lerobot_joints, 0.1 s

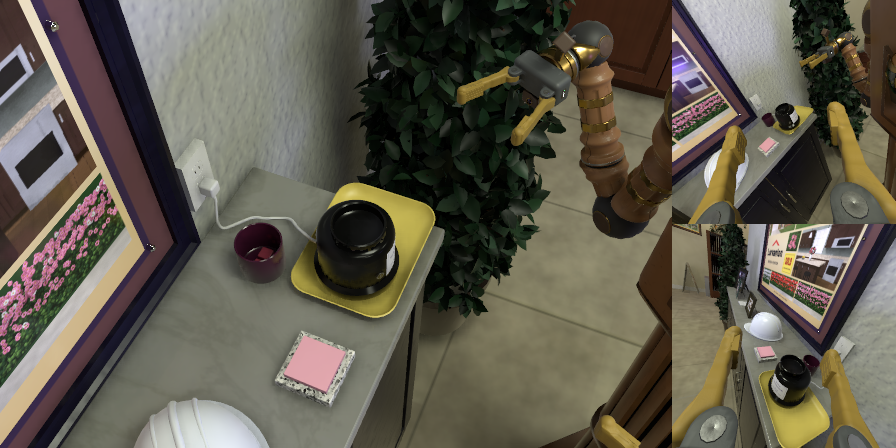R joints -1 8 -97 145 98 96 -27, 269 -411 336, 95 30 -8, 30 -95 0, 97. L joints 133 62 40 135 36 -26 47, 351 71 389, 7 -99 -11, -99 -6 -13, 100. Torso joints 620. Camera 715 227 1080, -18 -57 -80, -94 35 -4
{"right_j1.pos": -0.9, "right_j2.pos": 8.2, "right_j3.pos": -97.5, "right_j4.pos": 144.9, "right_j5.pos": 98.2, "right_j6.pos": 96.1, "right_j7.pos": -27.4, "right_grip.pos": 97, "left_j1.pos": 133.5, "left_j2.pos": 61.9, "left_j3.pos": 39.9, "left_j4.pos": 134.6, "left_j5.pos": 36.2, "left_j6.pos": -26.3, "left_j7.pos": 47.0, "left_grip.pos": 100, "t1.pos": 619.6}

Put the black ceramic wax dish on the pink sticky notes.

{"right_j1.pos": -0.3, "right_j2.pos": 10.3, "right_j3.pos": -104.4, "right_j4.pos": 144.6, "right_j5.pos": 90.7, "right_j6.pos": 96.6, "right_j7.pos": -28.2, "right_grip.pos": 57, "left_j1.pos": 133.5, "left_j2.pos": 61.8, "left_j3.pos": 40.0, "left_j4.pos": 134.5, "left_j5.pos": 36.2, "left_j6.pos": -26.3, "left_j7.pos": 47.0, "left_grip.pos": 100, "t1.pos": 619.6}
